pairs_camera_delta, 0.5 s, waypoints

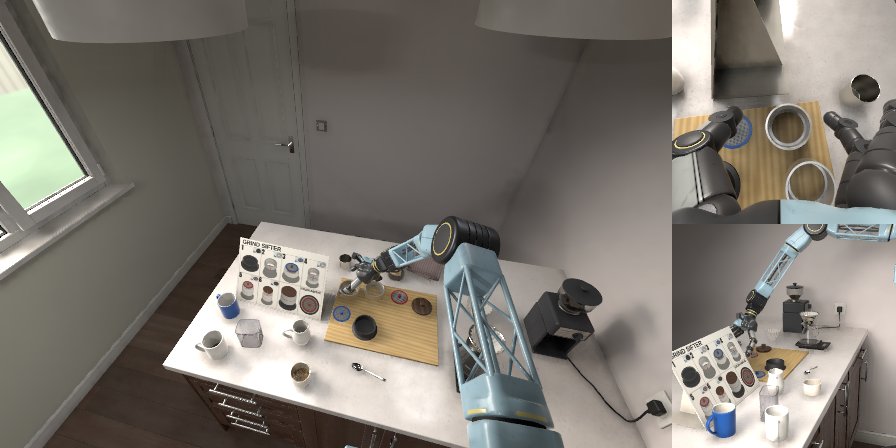R 58 247 1313, -59 42 69, 40 -59 70, 112, tips 0 -69 176, 30 125 157, 0 67 178, -30 125 157. Base. Camera 1156, 0 -77 -64

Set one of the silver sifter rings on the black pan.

position x=+9 y=+29 z=+36 rotation rx=+0.1 ry=+0.0 rz=+0.0 grip=-13 thumb thumb_x=+0 thumb_y=+3 thumb_z=+0 index index_x=+0 index_y=+1 index_z=+0 middle middle_x=+0 middle_y=-3 middle_z=+0 ring ring_x=+0 ring_y=+1 ring_z=+0
